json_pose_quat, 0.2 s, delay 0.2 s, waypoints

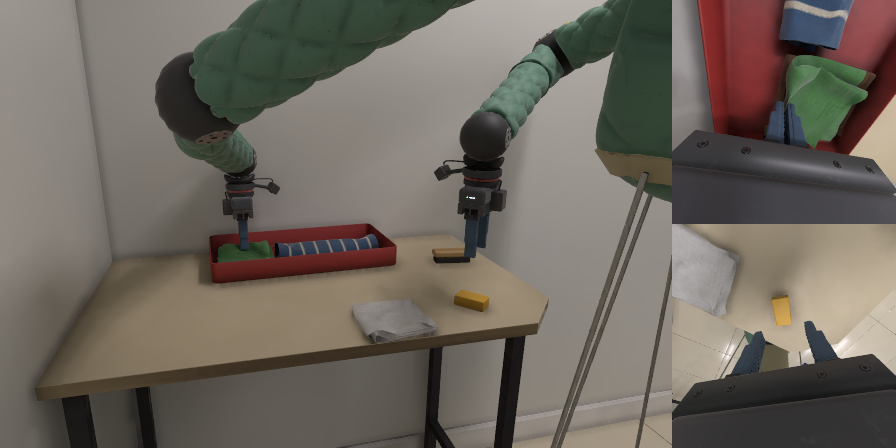R 426 -64 124, 0 0 -100, 29 -96 0, 56. L 935 156 47, -8 3 -100, -89 44 8, 3. Base. Camera -55 697 417, 73 -62 -28, -65 -76 0
{"right": {"position": [0.426, -0.064, 0.124], "rotation": [0.002, 0.989, 0.148, 0.001], "gripper": 0.056}, "left": {"position": [0.935, 0.156, 0.047], "rotation": [0.024, 0.528, -0.848, -0.035], "gripper": 0.003}, "base": [0.000, 0.000, 0.000]}

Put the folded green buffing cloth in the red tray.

{"left": {"position": [0.937, 0.155, 0.045], "rotation": [0.025, 0.531, -0.846, -0.037], "gripper": 0.005}}
